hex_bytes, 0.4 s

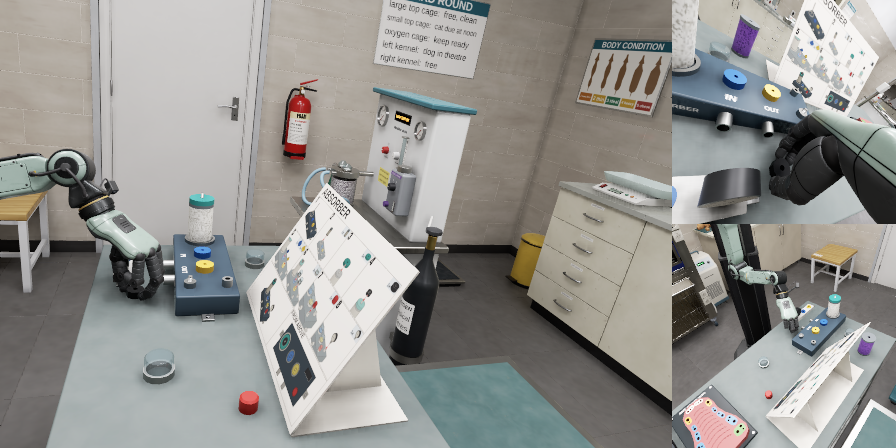R -341 505 874, 0 100 0, 97 0 -23, 28, tips 20 32 149, 31 79 150, 8 79 150, -13 48 80. Base. Camera 524, 5 33 94, 99 -15 0

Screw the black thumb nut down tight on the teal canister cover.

800800800800800800E848138AD7D77FC7CB7F08007BF7E48008007D4800800800
